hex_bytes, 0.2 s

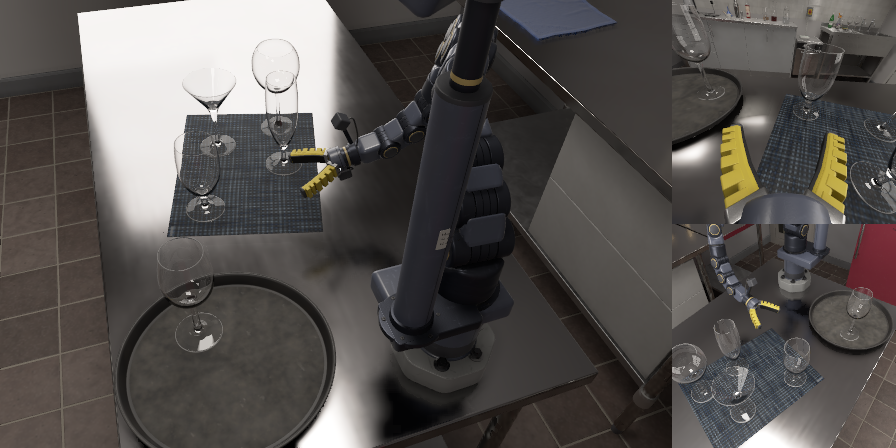R -41 725 825, -93 27 -26, -27 1 96, 72. Camera 846, 3 72 69, 100 -4 0

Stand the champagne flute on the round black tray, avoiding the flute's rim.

7D1A0B6A56F586784B327
